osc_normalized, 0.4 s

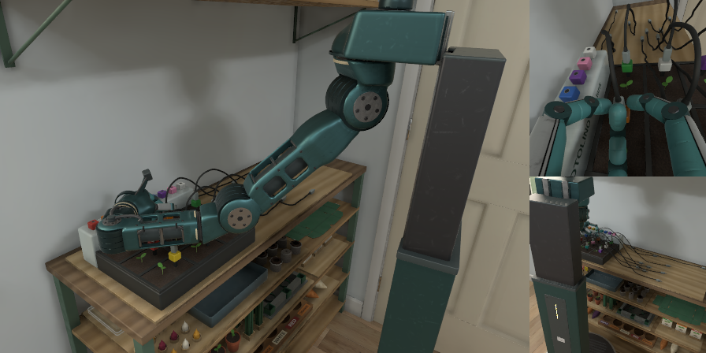R 545 103 969, 6 -88 -46, -78 25 -57, 18, tips 0 -17 147, 19 11 152, 11 -6 131. Base. Camera -101 779 1476, 41 -82 -41, -89 -46 3

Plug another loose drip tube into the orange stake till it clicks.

[-0.021, -0.024, 0.096, 0.065, 0.148, 0.000, 0.74, 0.000, -0.015, 0.016, 0.000, 0.000, 0.000, 0.000, 0.000, 0.000, 0.000, 0.000, 0.000]
